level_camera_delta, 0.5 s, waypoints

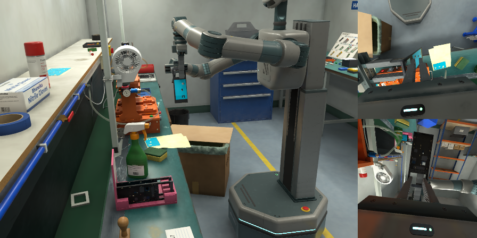R -11 332 1695, 11 -4 -99, 99 -1 11, 35. L 3 344 1652, 0 100 0, 12 0 -99, 12. Base. Camera 632, -1 33 94, 100 3 0

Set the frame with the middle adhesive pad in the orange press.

R500500500500500500507 L500489501 B500500500
